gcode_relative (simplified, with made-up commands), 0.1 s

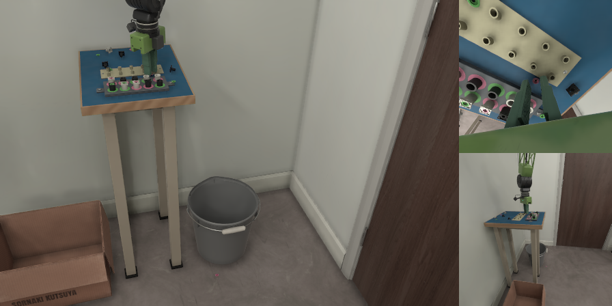R 942 -62 808, 0 0 -100, 100 0 0, 19. Camera -46 -848 1401, 73 37 -58, 47 -88 4

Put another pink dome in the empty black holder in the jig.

G91 G1 X0.1 Y-0.1 Z-2.3
